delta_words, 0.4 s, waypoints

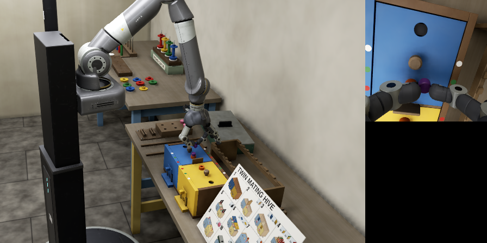R 116 895 1615, 6 100 3, 87 -7 48, 10, tips 0 -19 159, 30 105 172, 0 14 161, -30 101 174. Base. Camera 1083, 3 44 90, 100 -6 0

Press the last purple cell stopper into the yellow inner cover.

R right 20 near 92 cw 7 close 10t500519488i500492503m500471480r500497501 B500500500
